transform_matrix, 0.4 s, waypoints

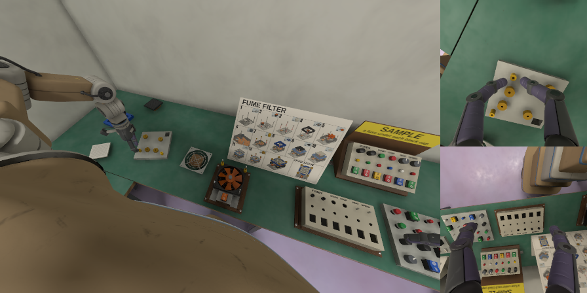R 271 -363 313, 0 0 -100, 0 100 0, 126, tips 0 -74 146, 0 74 147. L 248 588 61, -6 4 -100, 65 76 -1, 22, tips 0 20 146, 0 -19 146. Base. Head 28 55. Camera 79 35 647, 50 27 -82, 47 -88 0
right matrix: -1.000 -0.001 0.001 0.271 -0.001 1.000 0.002 -0.363 -0.001 0.002 -1.000 0.313; gripper: 0.126; thumb: 0.000 -0.074 0.146; index: 0.000 0.074 0.147
left matrix: -0.760 0.647 -0.058 0.248 0.646 0.762 0.042 0.588 0.072 -0.005 -0.997 0.061; gripper: 0.022; thumb: 0.000 0.020 0.146; index: 0.000 -0.019 0.146
base: 0.000 0.000 0.000
head: 0.490 0.959

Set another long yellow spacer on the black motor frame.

right matrix: -1.000 -0.001 0.001 0.271 -0.001 1.000 0.004 -0.363 -0.001 0.004 -1.000 0.313
left matrix: -0.760 0.647 -0.058 0.248 0.646 0.762 0.042 0.586 0.071 -0.005 -0.997 0.061
